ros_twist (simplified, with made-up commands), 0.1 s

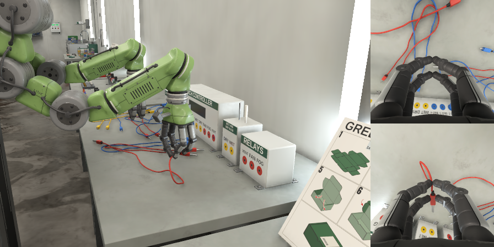R 453 -275 103, 0 1 -100, -49 87 1, 0, tips 18 -6 147, 18 9 148, -18 12 146, -18 -10 146. L 417 115 116, 1 1 -100, -9 100 0, 0, tips 18 6 146, 18 -7 146, -18 -5 146, -18 8 146. Base. Camera 161 -1106 454, 34 90 -29, 93 -36 0

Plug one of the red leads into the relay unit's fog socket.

right_twist: {linear: {x: -0.052, y: -0.259, z: 0.006}, angular: {x: 0.02, y: -0.04, z: -0.90}}
right_gripper: {position: 0.000}
right_thumb: {thumb_x: 0.000, thumb_y: 0.000, thumb_z: 0.000}
right_index: {index_x: 0.000, index_y: 0.000, index_z: 0.000}
right_middle: {middle_x: 0.000, middle_y: 0.000, middle_z: 0.000}
right_ring: {ring_x: 0.000, ring_y: 0.000, ring_z: 0.000}
left_twist: {linear: {x: -0.294, y: -0.028, z: -0.075}, angular: {x: 0.02, y: 0.00, z: 0.33}}
left_gripper: {position: 0.000}
left_thumb: {thumb_x: 0.000, thumb_y: 0.000, thumb_z: 0.000}
left_index: {index_x: 0.000, index_y: 0.000, index_z: 0.000}
left_middle: {middle_x: 0.000, middle_y: 0.000, middle_z: 0.000}
left_ring: {ring_x: 0.000, ring_y: 0.000, ring_z: 0.000}
cmd_vel: {linear: {x: 0.000, y: 0.000}, angular: {z: 0.00}}
